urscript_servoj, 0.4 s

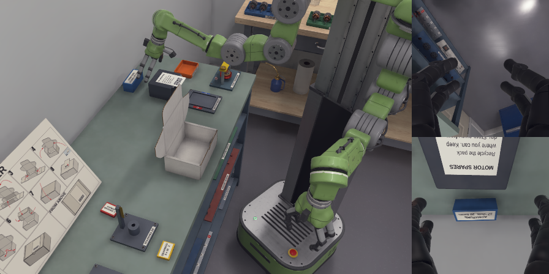R joints 62 4 55 48 36 -108 -61, 348 -687 972, 18 -26 -95, 84 55 0, 126, tips 19 -81 143, 18 81 143, -18 81 143, -18 -81 143. L joints 12 -12 82 44 62 -150 -41, 502 287 1028, 0 0 -100, 1 100 0, 63, tips 19 40 147, 18 -39 147, -18 -39 147, -18 39 147. Torso joints 794. Base. Camera 1072 511 1921, -47 -53 -70, -76 65 2
servoj([1.0881, 0.0766, 0.9550, 0.8366, 0.6362, -1.8804, -1.0603]) # right
rq_move(0) # right
set_thumb([0.019, -0.081, 0.143]) # right
set_index([0.018, 0.081, 0.143]) # right
set_middle([-0.018, 0.081, 0.143]) # right
set_ring([-0.018, -0.081, 0.143]) # right
servoj([0.2141, -0.2126, 1.4250, 0.7703, 1.0742, -2.6100, -0.7207]) # left
rq_move(128) # left
set_thumb([0.019, 0.040, 0.147]) # left
set_index([0.018, -0.039, 0.147]) # left
set_middle([-0.018, -0.039, 0.147]) # left
set_ring([-0.018, 0.039, 0.147]) # left
set_torso([0.794])
set_base([0.000, 0.000, 0.0000])

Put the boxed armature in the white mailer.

servoj([1.0970, 0.5254, 0.6044, 0.5520, 0.5203, -1.6110, -1.2032]) # right
set_thumb([0.019, -0.080, 0.143]) # right
servoj([0.2154, -0.2139, 1.4255, 0.7710, 1.0744, -2.6107, -0.7215]) # left
rq_move(127) # left
set_index([0.018, -0.040, 0.147]) # left
set_middle([-0.018, -0.040, 0.147]) # left
set_ring([-0.018, 0.040, 0.147]) # left
set_base([0.000, 0.000, 0.0001])
